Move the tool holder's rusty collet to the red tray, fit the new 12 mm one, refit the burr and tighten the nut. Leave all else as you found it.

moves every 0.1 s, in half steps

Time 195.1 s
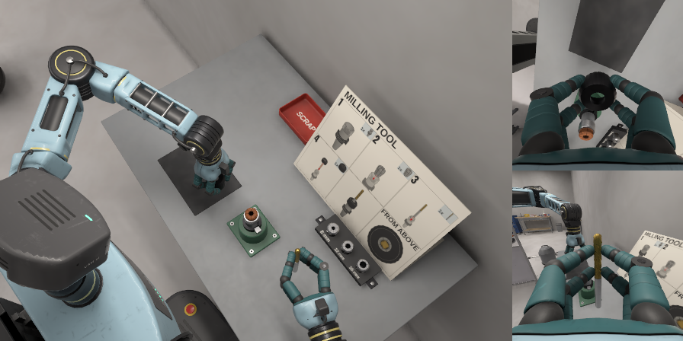C564 R514725310472500596596500528007t519489631i519512631m481512631r481489631e471763224 L466767375500600499561500579031t519523630i519476630m481479630r481521630e398693404

L445572551502600500500t499472487i501543472m501540475r501461477e447520505
L446576549502602500500i501543472m501540475r502461477
L450578546500596500500i501543473m502540475r502461477
L454580540502586500500i501543472m502540475r502461477
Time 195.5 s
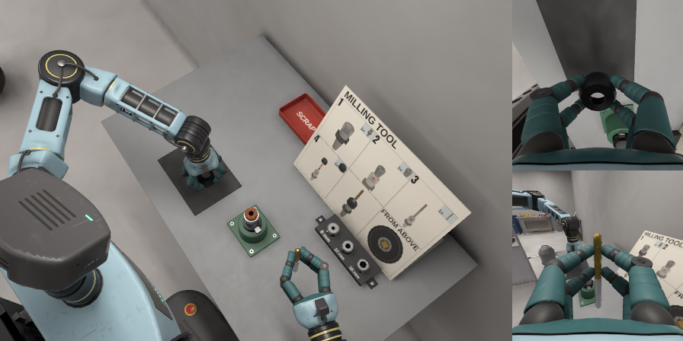C564 R514725310472500596596500528007t519489631i519512631m481512631r481489631e472763224 L457781384500600499594500533031t519523630i519476630m481479630r481521630e390697405

L465578529502564500500i501543472m502540475r502461477
L478576518502538500500i502543472m502540475r502461477
L489566507i502543472m502540475r502461477
L496550502i502543472m502540475r502461477
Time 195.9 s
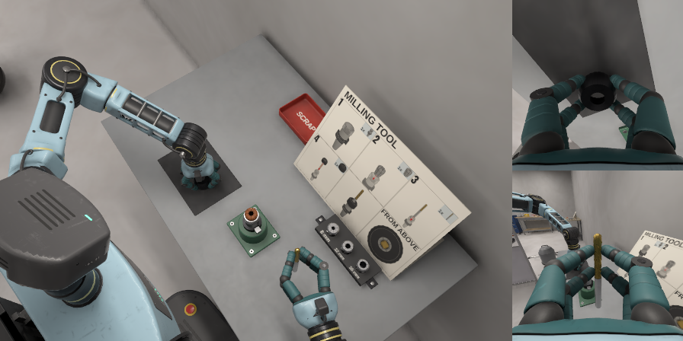C564 R514725310472500596596500528007t519489631i519512631m481512631r481489631e472763224 L454793387499600500599501511031t519523630i519476630m481479630r481521630e389702405

L498532498i502543472m502540475r502461477
L498516496500500498500i502543472m502540475r502461477
Li502543472m502540475r502461477
Li502543472m502540475r502461477
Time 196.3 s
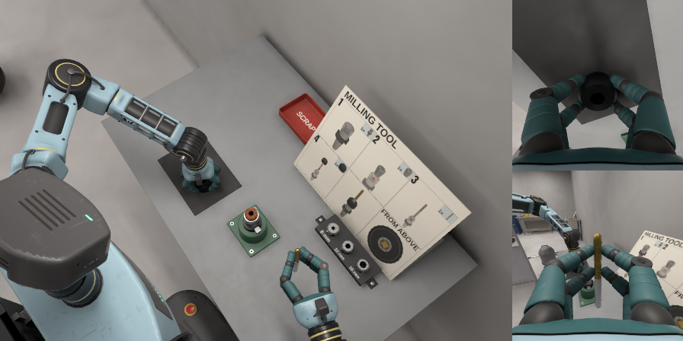C564 R514725310472500596596500528007t519489631i519512631m481512631r481489631e472763224 L454797387500600500599500511031t519523630i519476630m481479630r481521630e390704405

Li502543472m502540475r502461477
Li502543472m502540475r502461477
Li502543472m502540475r502461477
Li502543472m502540475r502461477
Li502543472m502540475r502461477
L500498498i502543472m502540475r502461477
Li502543472m502540475r502461477
Ri500487494r500512495 Li502543472m502540475r502461477
Li502543472m502540475r502461477
Li502543472m502540475r502461477
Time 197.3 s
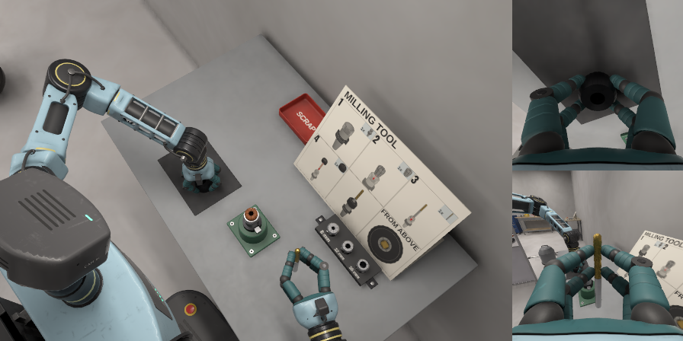C564 R514725310472500596596500528006t519489631i519511631m481512631r481489631e472763224 L454797387500600500599500511031t519523630i519476630m481479630r481521630e390704405

Li502543472m502540475r502461477
Lt499478491i502535481m502532483r502469485
Lt500492498i501513496m501512496r501489497
Lt500501500i500499500m500499500r500501500
Lt500503500i500497500m500497500r500503500
Lt500504500i500495500m500496500r500504500
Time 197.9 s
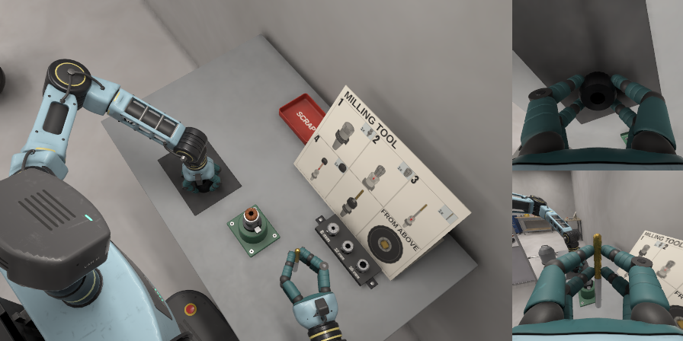C564 R514725310472500596596500528006t519489631i519511631m481512631r481489631e472763224 L454796387500600500599500511036t519526630i519474630m481476630r481524630e390704405

Lt499508500i500493500m500490500r500509500
Lt499508501i500492501m500489501r500511501
Lt499504501i500495501m500492501r500507501
L500496500i500498501m500497501
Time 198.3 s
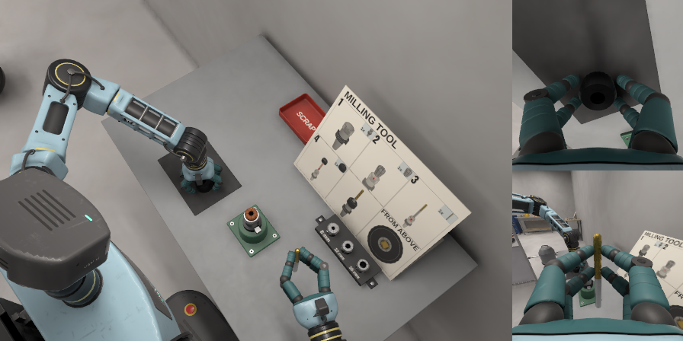C564 R514725310472500596596500528006t519489631i519511631m481512631r481489631e472763224 L454796387500600500599500511051t518534631i519467631m481467631r481533631e390704405

L498478498
L500456498500502500500i500501500m500501500
L503434492498510496500e484472501
L507424487497522492500
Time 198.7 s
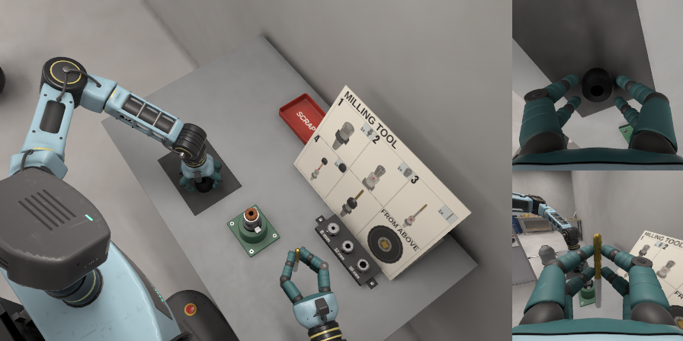C564 R514725310472500596596500528006t519489631i519511631m481512631r481489631e472763224 L454791386501600500600499510050t518533631i519467631m481467631r481533631e388701405

L520426476493544483500
L529436466492566475500
L538446457493582467500
L540450453495590461500
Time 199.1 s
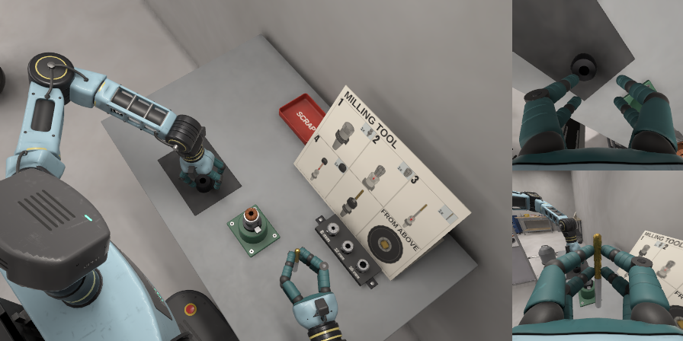C564 R514725310472500596596500528006t519489631i519511631m481512631r481489631e472763224 L459779382512599494597487478050t518533631i519467631m481467631r481533631e383698405

L542452451500592458500
L542452451504592456500e484492497
L544454452508590453500
L545454450512588449500
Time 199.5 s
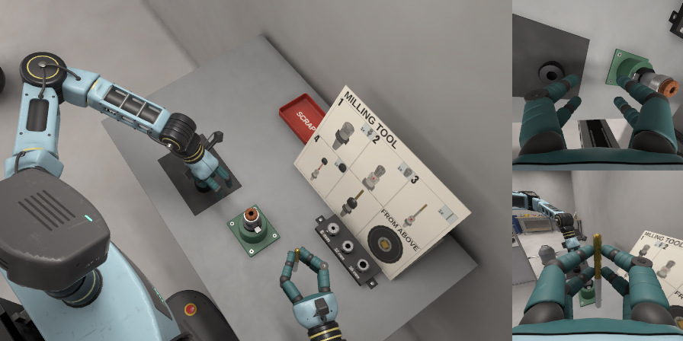C564 R514725310472500596596500528006t519489631i519511631m481512631r481489631e472763224 L467771373530594484566467432050t518533631i519467631m481467631r481533631e380697404

L543454450517586445500
L543454450521584444500
L543454450525582442500
L545456450527580440500
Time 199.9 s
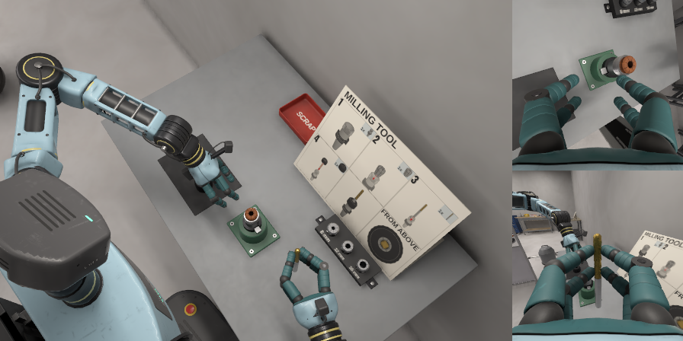C564 R514725310472500596596500528006t519489631i519511631m481512631r481489631e472763224 L475764365548584475514464408050t518533631i519467631m481467631r481533631e379698404

L542458451531574440500e504502500
L542462451533568441500e508502503
L540474455531558446500e518504504
L540490459526546454500e528510504
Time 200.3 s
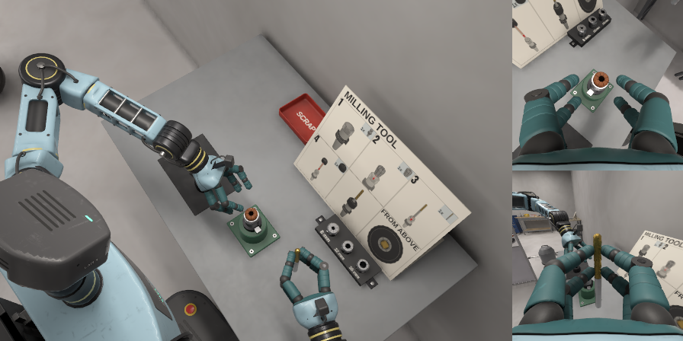C564 R514725310472500596596500528006t519489631i519511631m481512631r481489631e472763224 L482757357562571467467485407050t518533631i519467631m481467631r481533631e380698404

L535510467519532468500
L532528473512520479500
L528540478
L526544482
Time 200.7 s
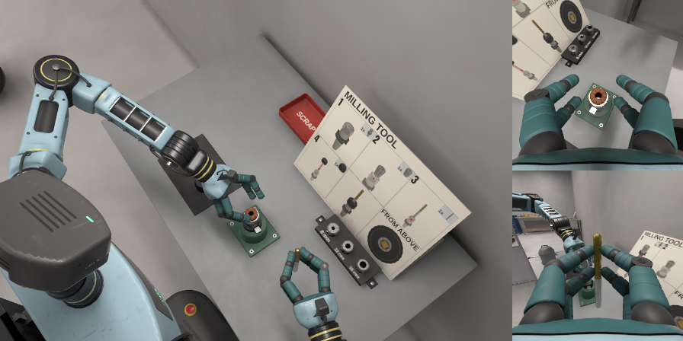C564 R514725310472500596596500528006t519489631i519511631m481512631r481489631e472764224 L489760352566565463452499412050t518533631i519467631m481467631r481533631e387701405

Rm500487494r500511495 L517534487
L509520493
L502508496500500498500
hold
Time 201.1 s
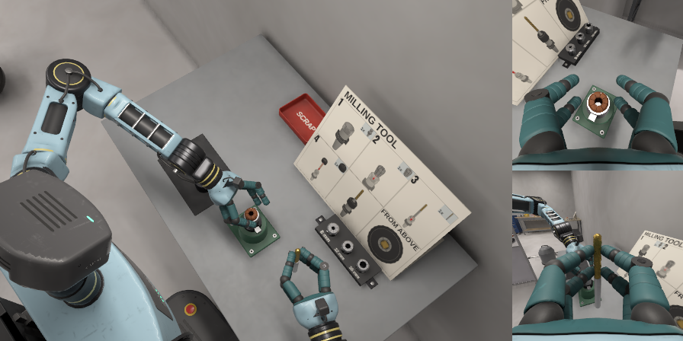C564 R514725310472500596596500528006t519489631i519511631m481511631r481488631e472764224 L491765351567565463452500413050t518533631i519467631m481467631r481533631e390704405

hold
hold
L498502498t500488500i500512500m500512500r500488500
hold
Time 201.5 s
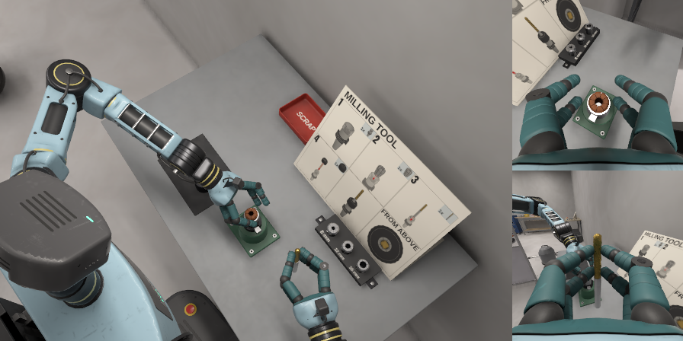C564 R514725310472500596596500528006t519489631i519511631m481511631r481488631e472764224 L491765351567564463452500413040t518528631i519471631m481471631r481529631e390704405

Lt500488500i500512500m500512500r500488500
L498500500t500498499i500504499m500504499r500496499
L498500500t500497499i500506498m500506498r500492498
Lt500495498i500510496m500511496r500487496
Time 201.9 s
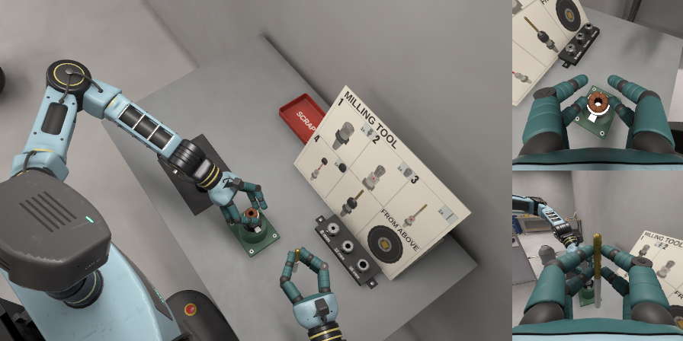C564 R514725310472500596596500528006t519489631i519511631m481511631r481488631e472764224 L491765351567564463452500413024t518520630i519480630m481478631r481524631e390704405

Lt500493498i500512496m500513496r500485495
Li500509497m500512496
hold
L498496500i500501499
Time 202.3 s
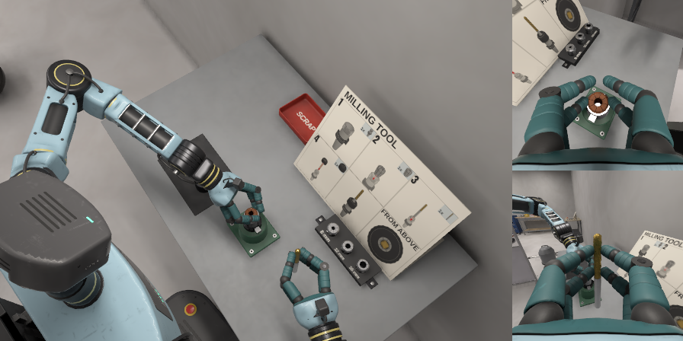C564 R514725310472500596596500528006t519489631i519511631m481511631r481488631e472764224 L491765351567564463452500413008t518514628i519490627m481479630r481523631e390704405

L498484500
L498468500i500499500
L498446502
L500434504500498500500
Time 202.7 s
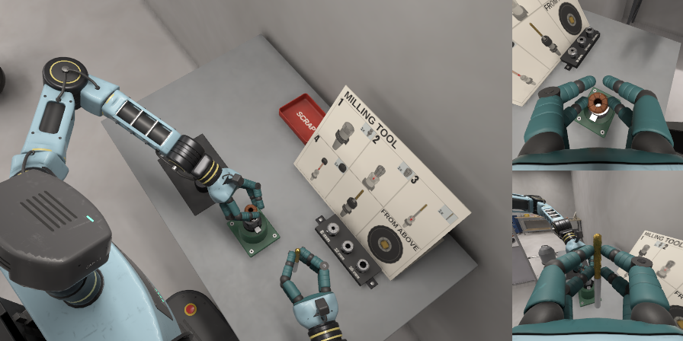C564 R514725310472500596596500528006t519489631i519511631m481511631r481488631e472764224 L491760351567564463452500412008t518514628i519490627m481479630r481522631e390702405

L508442525500490498500
L520464550500482498500e492480499
L535492581498474498500
L545512604498466496500
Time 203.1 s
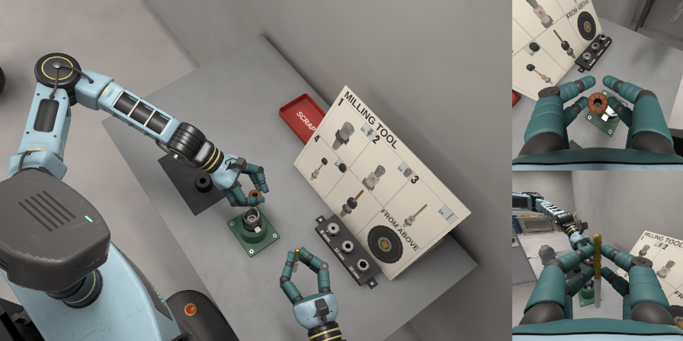C564 R514725310472500596596500528006t519489631i519511631m481511631r481488631e472763224 L495755361571563470461500408008t518514628i519490627m481479630r481522631e388699405

L550526617498462496500
L550530623500460496500
L550532623500460496500
L549532625501458494500
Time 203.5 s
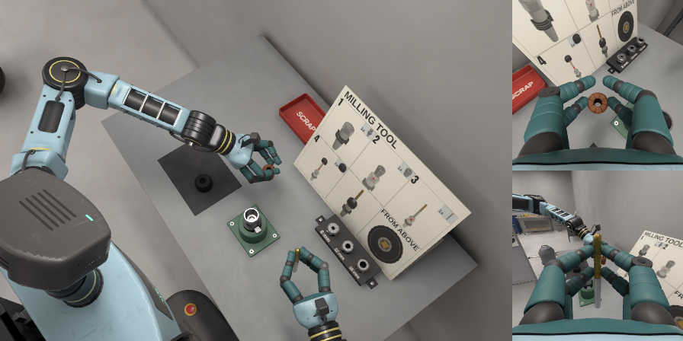C564 R514725310472500596596500528006t519489631i519511631m481511631r481488631e472763224 L504760381577562486482499402008t518514628i519490627m481479630r481522631e390702405

L551532625501458494500
L551532625501458494500e537532495
L552532623502458496500e549534492
Rt500508496m500489495r500512495 L552532623502458496500e553538489
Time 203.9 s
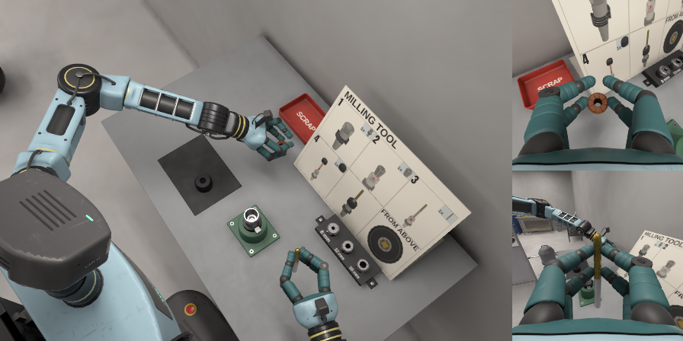C564 R514725310472500596596500528006t519489631i519511631m481511631r481488631e472763224 L514765403580560504506499400008t518514628i519490627m481479630r481522631e396707404

L552532623502458496500e558540485
L551532625503458494500e564538481
L552532623503458494500
L552532621503458494500
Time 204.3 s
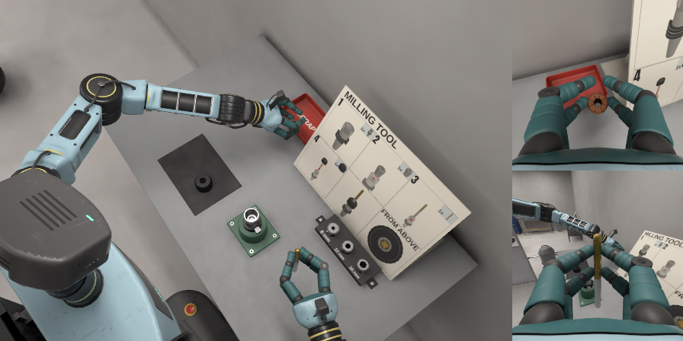C564 R514725310472500596596500528006t519489630i519511631m481511631r481488631e472763224 L523771424578558523528499404008t518514628i519490627m481479630r481522631e406713401

L545526606502462496500
L537522586502468496500
L521512554
hold
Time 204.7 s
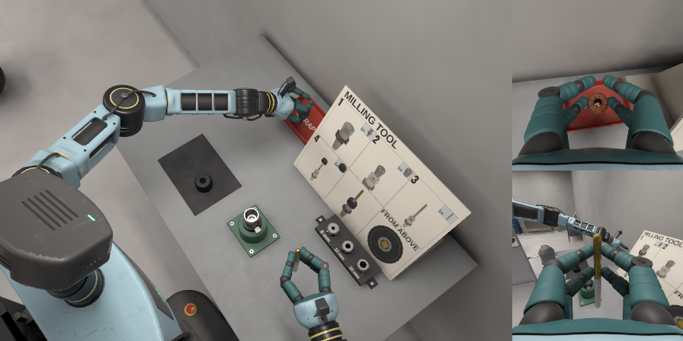C564 R514725310472500596596500528006t519489630i519511631m481511631r481488631e472763224 L529775438575556535543499410008t518514628i519490627m481479630r481522631e418717396

L501500508
hold
L498498498502498500500
L498498498
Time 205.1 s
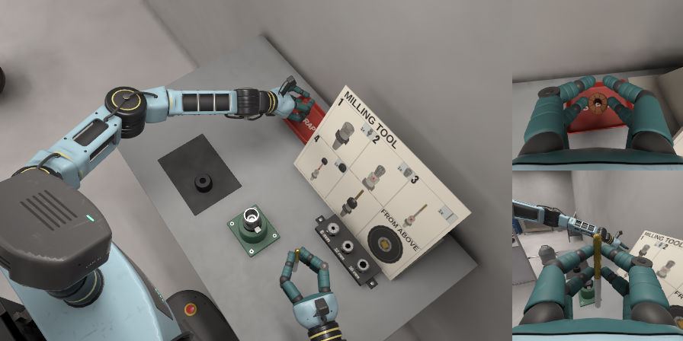C564 R514725310472500596596500528006t519489630i519511631m481511631r481488631e472763224 L529775439574556537544500410008t518514628i519490627m481479630r481522631e419718395

hold
hold
hold
L496518498
L498540498
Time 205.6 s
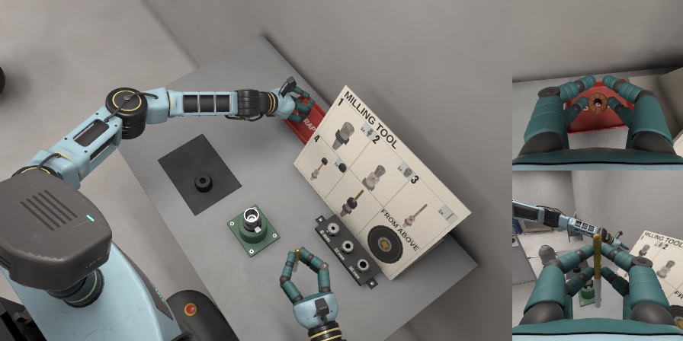C564 R514725310472500596596500528006t519489630i519511631m481511631r481488631e472763224 L529776439574556537544500410008t518514628i519490627m481479630r481522631e419718395

L498554498
L496554498
L496544496
L496534498
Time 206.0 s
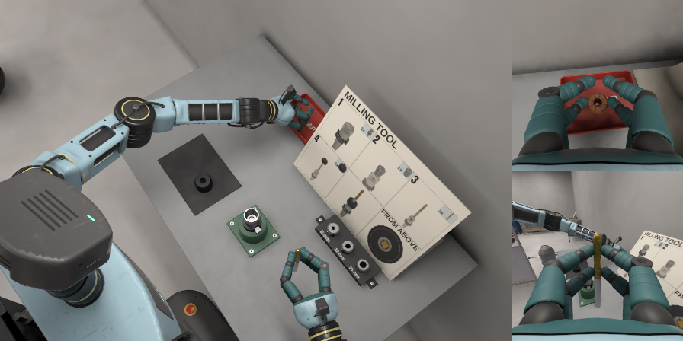C564 R514725310472500596596500528006t519489630i519511631m481511631r481488631e472763224 L529785439574556537544500410008t518514628i519490627m481479630r481522631e423723392

L496520498
hold
hold
hold
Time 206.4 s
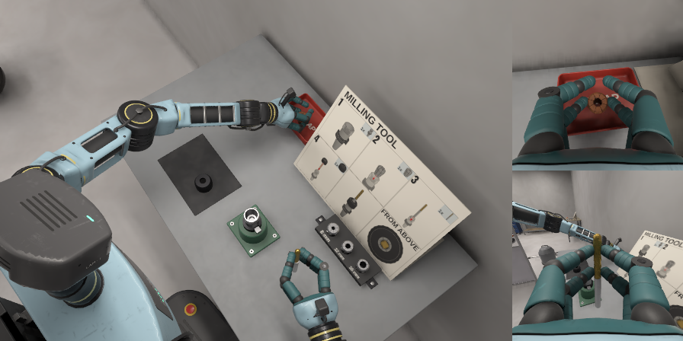C564 R514725310472500596596500528006t519489630i519511631m481511631r481488631e472763224 L529787439574556537544500410008t518514628i519490627m481479630r481522631e424724390

hold
Lt500506501i500494502m500506498r500494498
Lt500515502i500482504m500494500r500506500
Lt500521502i500475504m500486500r500514500
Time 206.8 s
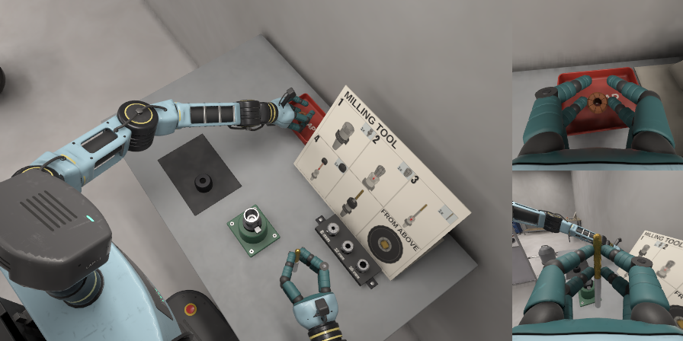C564 R514725310472500596596500528006t519489630i519511631m481511631r481488631e472763224 L529787439574556537544500410026t518523630i519481629m481476630r481524630e424724390

Lt500517502i500478503m500484501r500515501
hold
Li500494500m500494500
Lr500502500
L496496498
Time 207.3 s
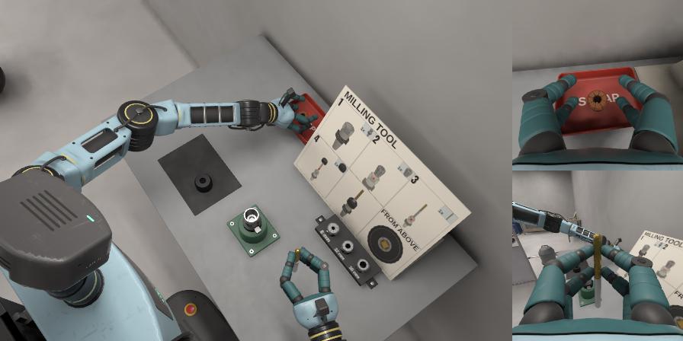C564 R514725310472500596596500528006t519489630i519511631m481511631r481488631e472763224 L529787439574556537544500410057t518536631i519463631m481463631r481537631e424724390

L494482497
L492464495
L487444489500502500500
L481434482500504500500
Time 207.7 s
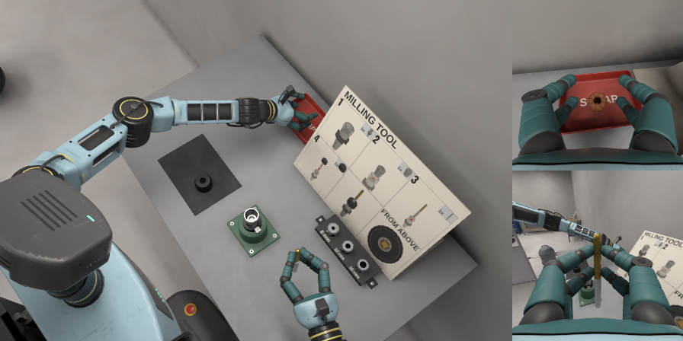C564 R514725310472500596596500528006t519489630i519511631m481511631r481488631e472763224 L528783438574556537544500410057t518537631i519463631m481463631r481537631e421723393

L469436467498510500500
L456444450498516502500
L442462425498524504500e418466537
L434476406497532506500e415464533
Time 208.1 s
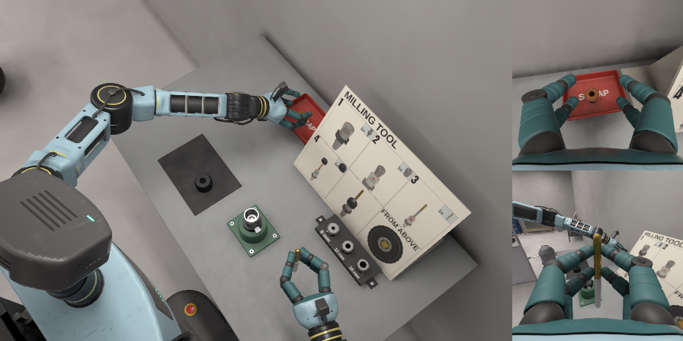C564 R514725310472500596596500528006t519489630i519511631m481511631r481488631e472763224 L522773431576557531538500407057t518537631i519463631m481463631r481537631e409718400

L437486394497536506500e425466526
L446494387497536506500
L468498383497534506500
L492500379497532506500
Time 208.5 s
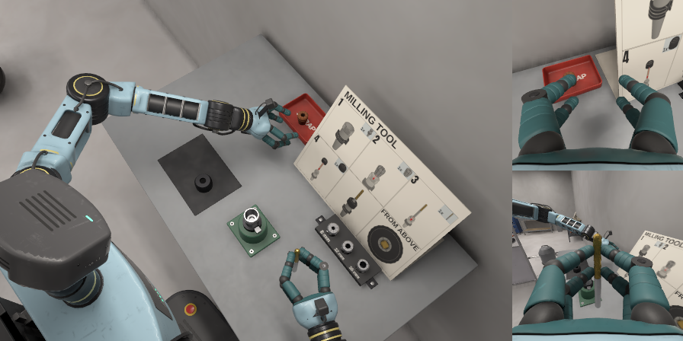C564 R514725310472500596596500528006t519489630i519511631m481511631r481488631e472763224 L514771413579559516520501402057t518537631i519463631m481463631r481537631e398714403

L519502379498530504500
Rt500507497 L541504377498526504500
L555504376500524504500
L563504377500524504500e578506479
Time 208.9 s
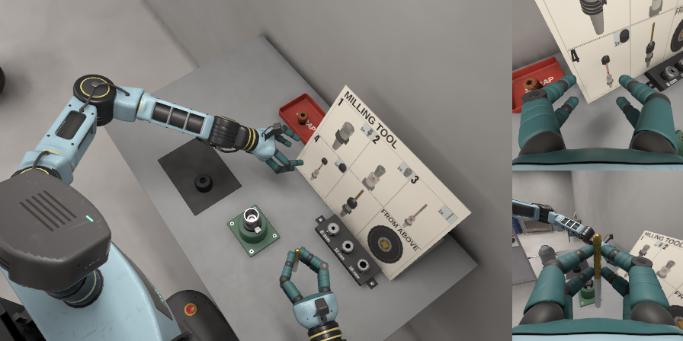C564 R514725310472500596596500528006t519488630i519511631m481511631r481488631e472763224 L519772393579561504504500400057t518537631i519463631m481463631r481537631e403715402

L565504377500522502500e585506473
L565504379500522502500e585502469
L565504379500522502500
L565502379500522502500
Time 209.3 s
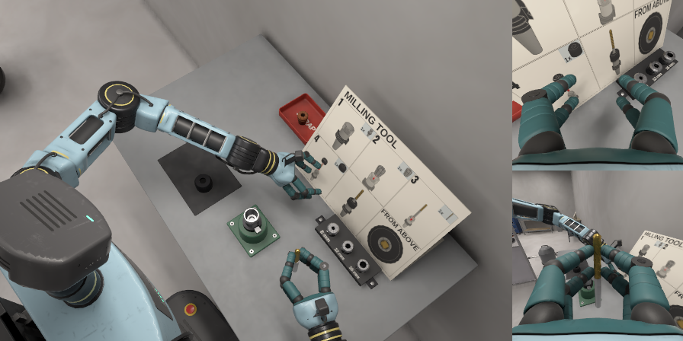C564 R514725310472500596596500528006t519488630i519511631m481511631r481488631e472763224 L530773373578563493491500400057t518537631i519463631m481463631r481537631e417716397

L565502379500522502500
L565502379500522502500
L565504381500520502500
L564506385500520500500
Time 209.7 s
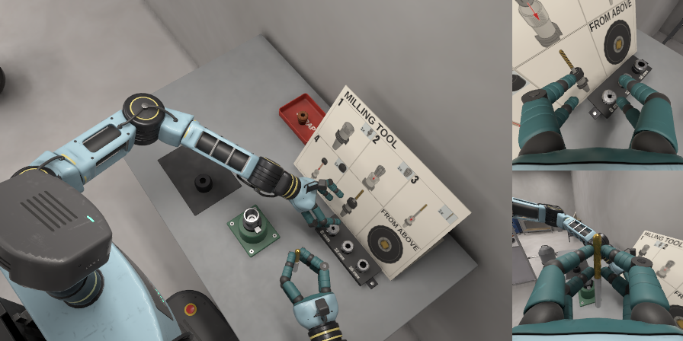C564 R514725310472500596596500528006t519488630i519511631m481511631r481488631e472763224 L542774353575564484479500402057t518537631i519463631m481463631r481537631e432716388

L557512397500518500500e573496426
L548518414500516500500e565502427
L533530441
L521540464500506500500
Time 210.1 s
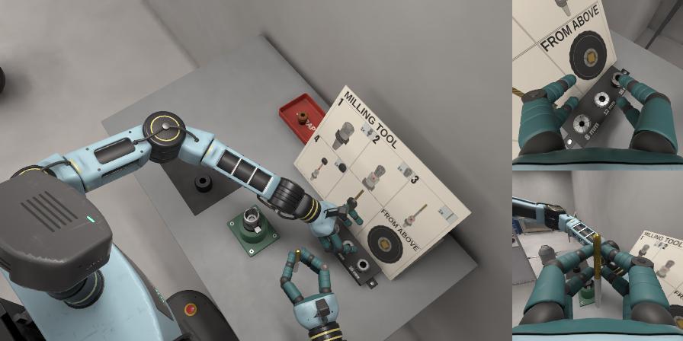C564 R514725310472500596596500528006t519488630i519511631m481511631r481488631e472763224 L551777337573564477470500405057t518537631i519463631m481463631r481537631e443717376

L512550483
L507550493
L502538496
L500524498
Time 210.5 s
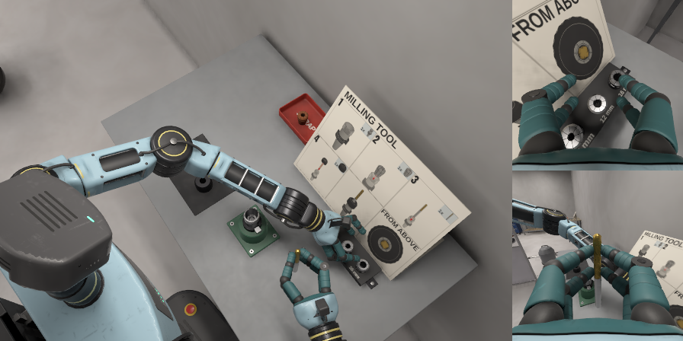C564 R514725310472500596596500528006t519488630i519511631m481511631r481488631e472763224 L553785335572565476468499405057t518537631i519463631m481463631r481537631e446721370

L498510500
hold
hold
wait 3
L494498499
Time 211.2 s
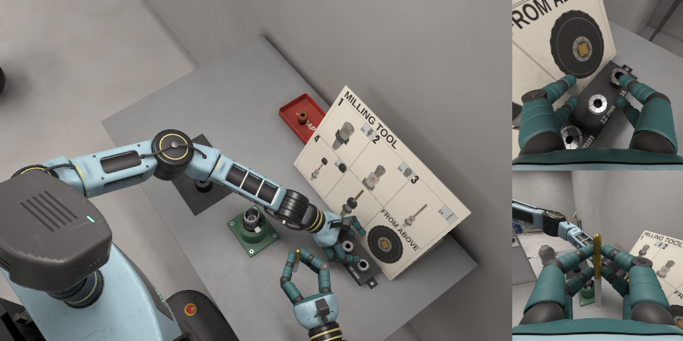C564 R514725310472500596596500528006t519488630i519511631m481511631r481488631e472763224 L554787335573564476469500405057t518537631i519463631m481463631r481537631e446722369

hold
hold
Rr500513494
hold
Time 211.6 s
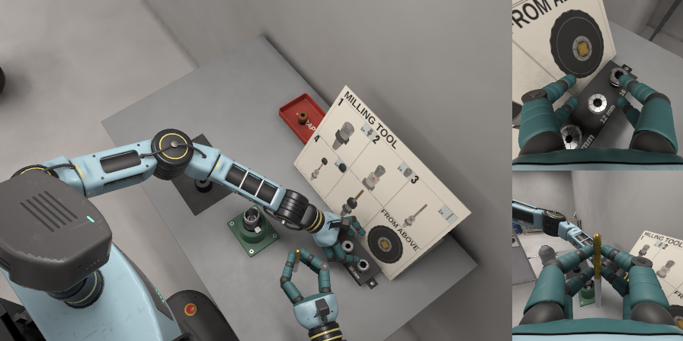C564 R514725310472500596596500528006t519488630i519511631m481511631r481488631e472763224 L553787335573564476469500405057t518537631i519463631m481463631r481537631e446722369

hold
L494498501t500488500i500512500m500512500r500488500
L492500503
Lt500488500i500512500m500512500r500488500
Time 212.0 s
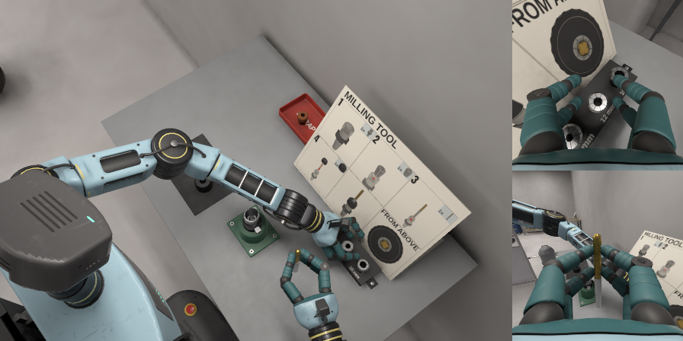C564 R514725310472500596596500528006t519488630i519511631m481511631r481489631e472763224 L553787335573564476469500405039t518527632i519472631m481471631r481529631e445722370

Li500512500m500512500r500488500
Lt500494500i500505500m500505500r500494500
Lt500494500i500505500m500505500r500497500
Lt500498499m500502499r500496498
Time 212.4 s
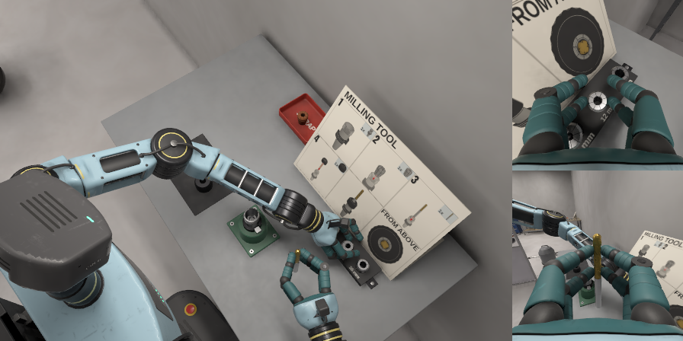C564 R514725310472500596596500528006t519488630i519511631m481511631r481489631e472763224 L553787335573564476469500405024t518519631i519479631m481478631r481523632e445722370

Lt500497498i500507498m500507498r500491497
Lt500494497i500511496m500513496r500486495
Lt500492497i500513495m500515495r500483495
Lm500515495
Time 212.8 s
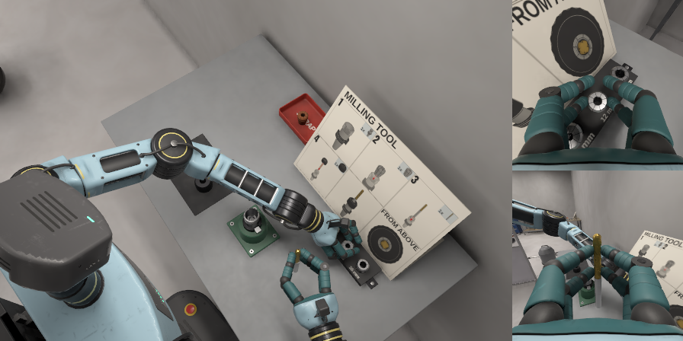C564 R514725310472500596596500528006t519488630i519511631m481511631r481489631e472763224 L553787335573564476469500405007t518513628i519490627m481479631r481522631e445722370

L496494502t500497499i500505498r500484495
L496482502
L496466502
L494442499
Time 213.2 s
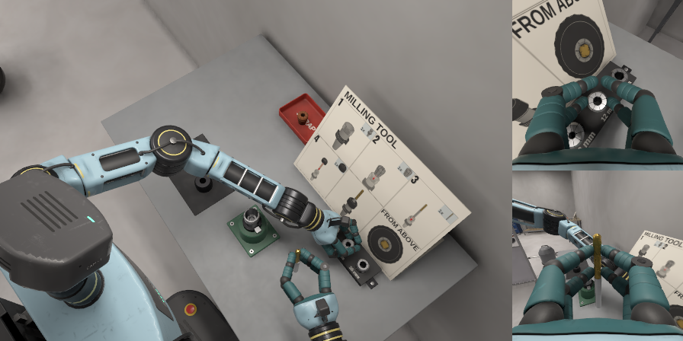C564 R514725310472500596596500528006t519488630i519511631m481511631r481489631e472763224 L553784335573564476469500405002t518512628i519493626m481479631r481521631e445721371

L490422501
L469414505502504498500
L443418513500506498500t500501500
L410428520500508500500
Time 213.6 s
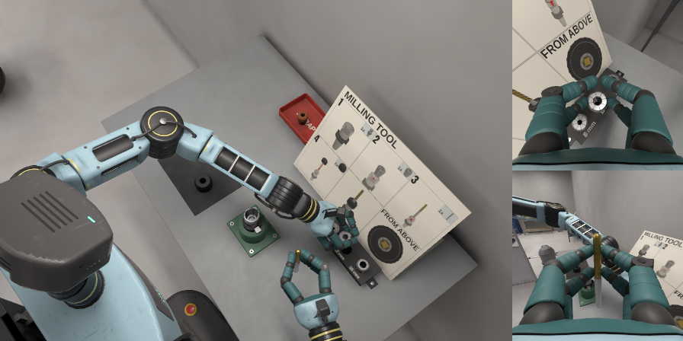C564 R514725310472500596596500528006t519488630i519511631m481511631r481489631e472763224 L547771337573564475467500406002t518512628i519493626m481479631r481521631e442714379

L387434528500510500500
L375440531500512500500
L371442531500514500500
L369444531498514502500e394446569
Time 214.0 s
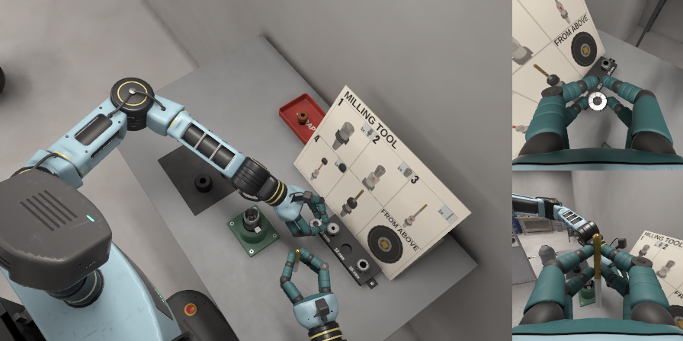C564 R514725310472500596596500528006t519488630i519511631m481511631r481489631e472763224 L528761342571564471462501408003t518512628i519493626m481479631r481521631e426708394

L369446529498514502500
L373454529498512502500
L379464528500512502500
L387478524500510502500
